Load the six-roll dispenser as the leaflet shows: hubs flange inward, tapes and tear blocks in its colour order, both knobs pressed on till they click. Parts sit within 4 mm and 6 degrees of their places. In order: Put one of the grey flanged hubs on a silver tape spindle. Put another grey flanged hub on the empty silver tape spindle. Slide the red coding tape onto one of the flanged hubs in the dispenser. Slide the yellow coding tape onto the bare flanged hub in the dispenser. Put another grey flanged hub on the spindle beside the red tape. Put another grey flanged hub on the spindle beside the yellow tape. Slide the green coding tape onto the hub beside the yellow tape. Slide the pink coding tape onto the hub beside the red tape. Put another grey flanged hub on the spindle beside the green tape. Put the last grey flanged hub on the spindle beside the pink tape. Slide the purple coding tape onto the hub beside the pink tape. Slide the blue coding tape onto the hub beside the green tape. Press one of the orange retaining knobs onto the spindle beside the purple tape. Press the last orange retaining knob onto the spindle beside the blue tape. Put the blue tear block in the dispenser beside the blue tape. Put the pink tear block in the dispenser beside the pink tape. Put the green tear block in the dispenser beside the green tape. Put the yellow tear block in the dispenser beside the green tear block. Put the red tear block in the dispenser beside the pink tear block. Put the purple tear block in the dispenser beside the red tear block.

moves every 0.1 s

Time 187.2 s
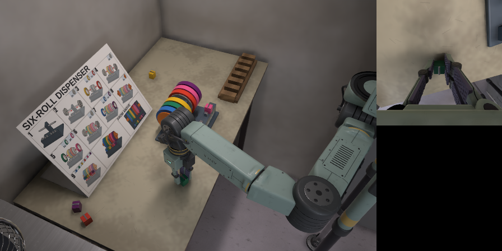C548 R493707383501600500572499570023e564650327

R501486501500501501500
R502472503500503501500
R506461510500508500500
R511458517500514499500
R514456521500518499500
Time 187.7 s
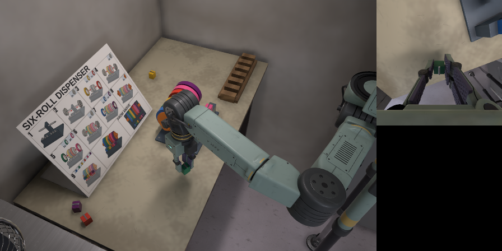C548 R495695386500600500577500563023e564642329

R515458521500518499500e498475508
R514463522500518499500e500469509
R512470523501518500500
R510478525501519500500
R509487526500518499500
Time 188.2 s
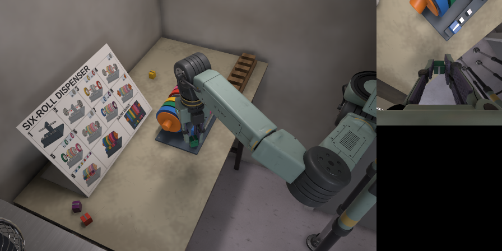C548 R502675397500600501594500534023e563631333

R507495527500518499500
R506501528500519500500
R505505527500519500500
R505506527500518500500
R505507526501518500500
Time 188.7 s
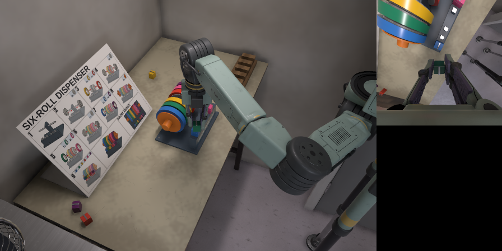C548 R506675413501600500600499498023e555631340

R505507524501518501500
R505507523500519501500
R504506521500518501500
R504505517500515500500
R503505513501512500500
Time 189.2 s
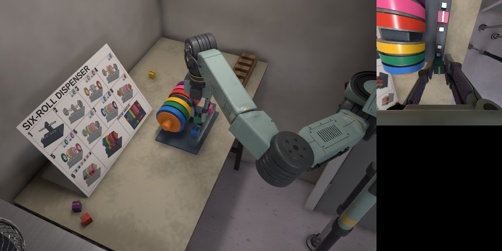C548 R508678425500600500594500466023e550634346

R502511508500508500500
R501515504500504500500
R500511502
R500504500
hold
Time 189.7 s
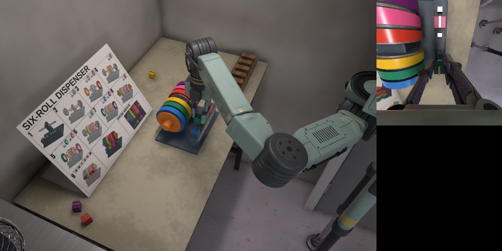C548 R509683427500600500591500459023e548637347

hold
R499506500500501500500
R499511500499501500500
R500514500
R500515501
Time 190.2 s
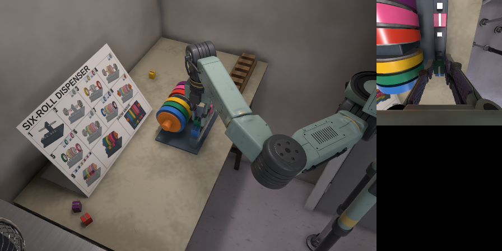C548 R508687427500600499591500458023e548639347

R500514500
R500514500
R500509500
hold
hold
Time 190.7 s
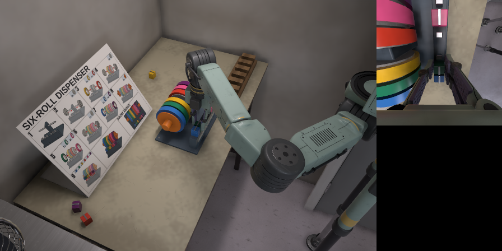C548 R509692427500600499591500458023e548641346

R499501501500500499510
hold
hold
hold
R501492500
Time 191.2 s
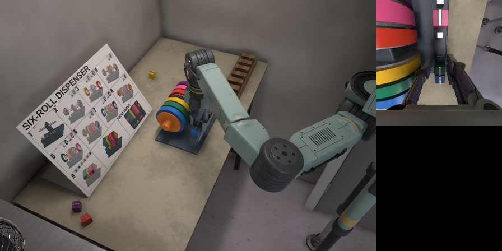C548 R508692427501600499591499458034e547641347

R500478500
R499464502500503501500
R497457505499507502500
R495458511499511503500
R492462517499515504500
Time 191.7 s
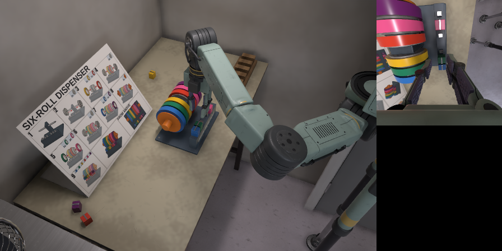C548 R508677428499600499588501452034e547632351

R487473525498517505511
R483486533498517505500
R480495539498518506500
R478500540498518506500
R478501541498518506500
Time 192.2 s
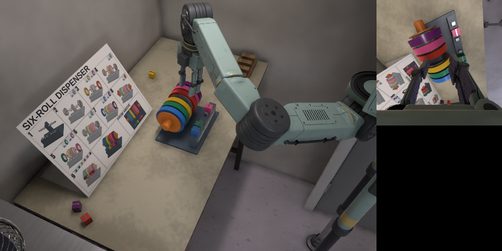C548 R498667447488599498566506425045e540628368

R478501541499517506500
R477501543499518506500
R477501542499519506500
R478501541499518506500
R478501542499518506500
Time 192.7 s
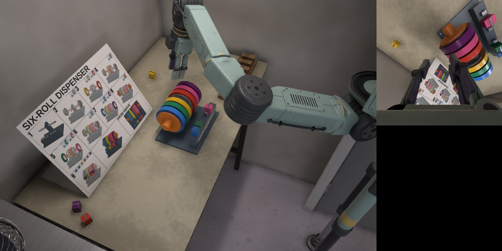C548 R487667468479598500538508408045e535628388

R478501542498518506500
R477501542498518506500
R478501541499518506500
R478501542499518507500
R478505541499518507500
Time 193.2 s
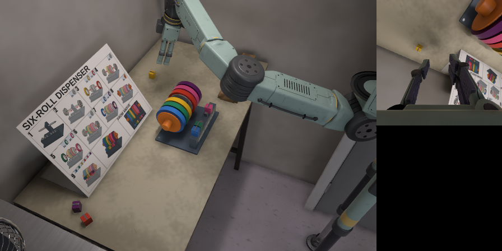C548 R475667490471596505505507400045e535630410

R479511539499519506500
R481521534499518506500
R484530530499518506500
R487539526499518506500
R489544522499518506500
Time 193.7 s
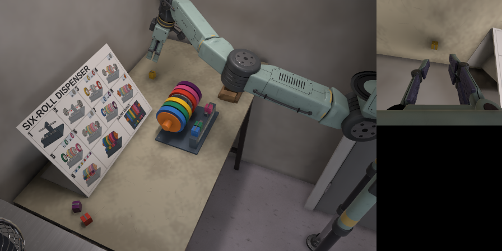C548 R467677506466593512475503403045e536637425

R491544516499514505500
R495540510499509503500
R498527504500504502500
R499511501
hold
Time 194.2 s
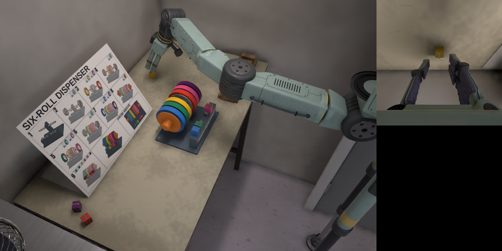C548 R464695513463591517458500409045e535646426

R500501500
hold
hold
R500509499
R500518499500501500500
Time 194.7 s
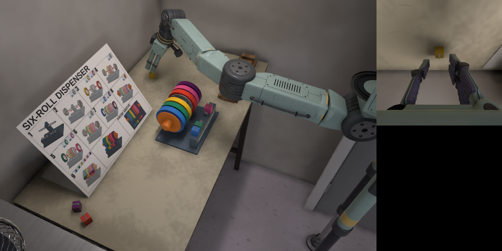C548 R464696512463591517458500409045e535646426

R500521499
R500519500
R500516500
R500514500
R500508500
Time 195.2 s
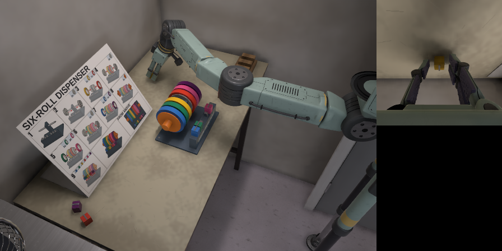C548 R464706512463591517457500410045e534651425

hold
hold
R500500500500500499460
R500500500500500499460
R500500500500500500460
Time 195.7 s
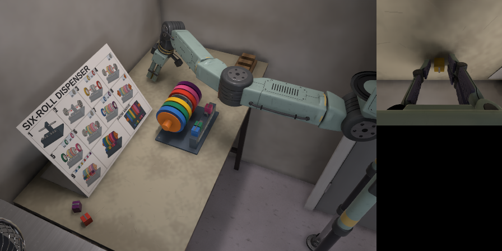C548 R464706512464592517457500410036e534651425

R500500499500500500461
hold
hold
hold
hold
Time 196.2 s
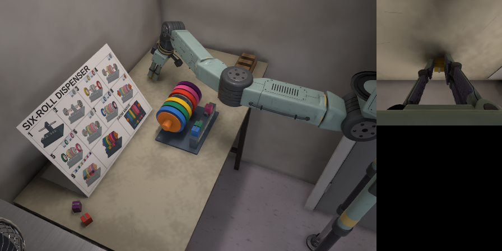C548 R464706512464592518457500410023e534651425

R500497500
R501485499500499501500
R502470497500497501500
R507460489500491500500
R512458482500485499500
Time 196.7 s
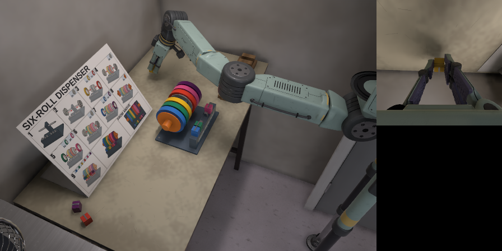C548 R466694509461591514466500406023e534645423

R514459477500482500500
R515458476500481500500e501477484
R516461473500481499500
R517464471500480499500
R517470468499480499500
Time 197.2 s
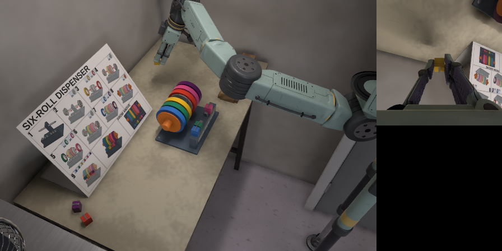C548 R474673495459591501499501400023e534633413

R518473465499480500500
R519480462500480500500
R520485459500480499500
R519489457500480499500
R520491456500479499500
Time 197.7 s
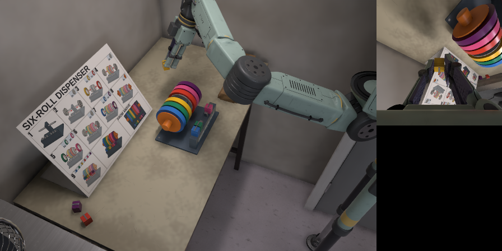C548 R484664474460591487534502406023e536624399

R520494456499480499500
R520494455499480499500
R520494455500480499500
R521494455500480499500
R522498456499479499500e507497471
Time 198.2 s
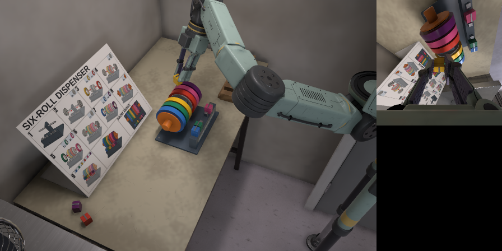C548 R495661451467591474565502424023e540619382

R523505461499480499500
R524517467500480499500
R526527472500480498500
R527534477500481498500
R525536483500483498500
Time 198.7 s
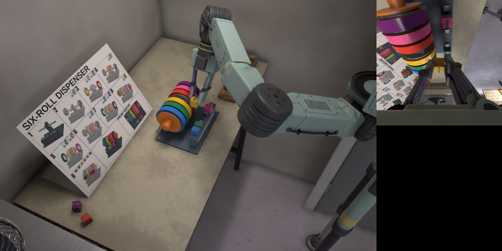C548 R508673436479591465587501451023e542621370

R518534489500488499500
R508527495500494499500
R503516498
hold
hold
hold
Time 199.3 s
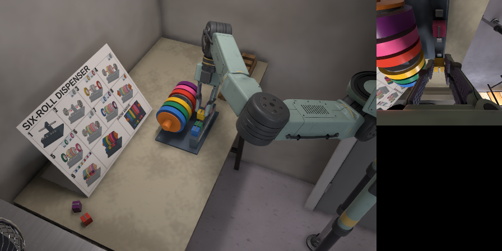C548 R512682434483591463591500458023e541626368

R500506501
R500512501e501497501
R500515501e502492502
R500514500e501496501
R500514500e499502500
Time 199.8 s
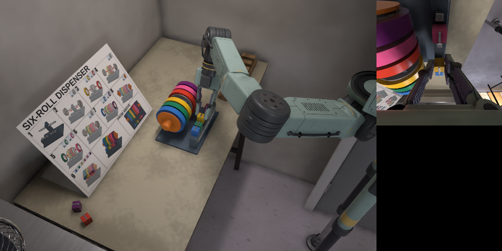C548 R512687434483591463591500458023e541624368

R500514500
R500508501
R500503500
hold
hold
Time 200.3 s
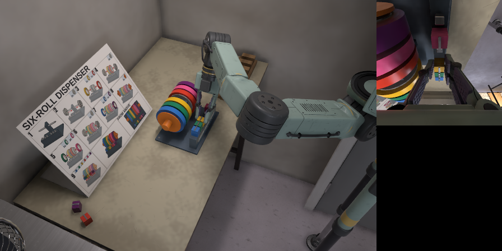C548 R512691434483591463591500458023e540626368

R500501500500500500510
hold
hold
R500501500
hold
hold
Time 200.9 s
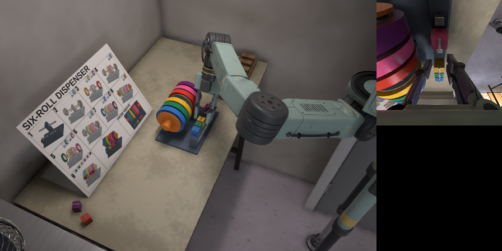C548 R512691434483591463591500458033e540626369

R501493503
R504480508
R508468511502499499500
R512460511505499498500
R515456510507500497500
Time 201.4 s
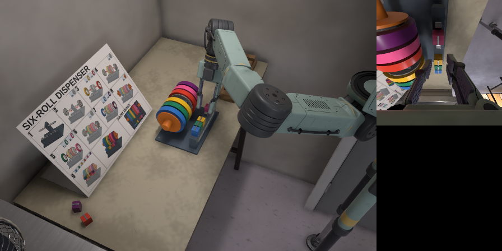C548 R515680438484593466591500459033e542621370

R518453508510500496500
R518458506510500495500
R515465505509500495500
R510477504506500496500
R505490501
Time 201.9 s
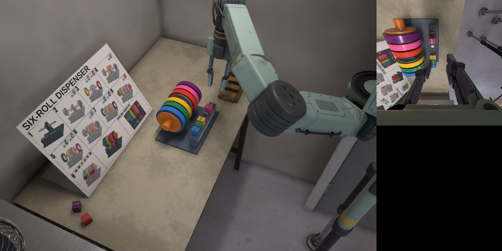C548 R523659441491598481591501459033e546616365

R501498500
hold
hold
B502502500
B506508500
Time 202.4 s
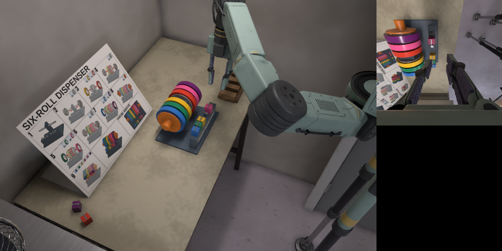C548 R523659441492598481591500459033e546616365

B511517500
B516526500
R499501499500500500500 B521533500
B524537500
B524537501
